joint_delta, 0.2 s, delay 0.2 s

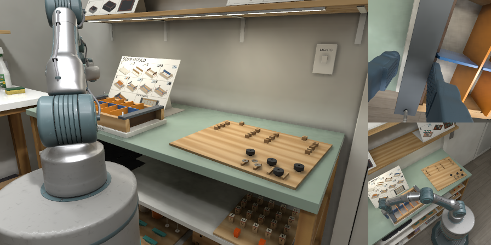R joints -40 42 71 -4 73 -124, 531 398 86, -4 -12 -99, -26 -96 12, 44. Torso joints 104. Base. Camera -437 -474 359, 89 34 -30, 35 -94 1

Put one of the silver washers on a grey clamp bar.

R521439547506517546497 B500500500
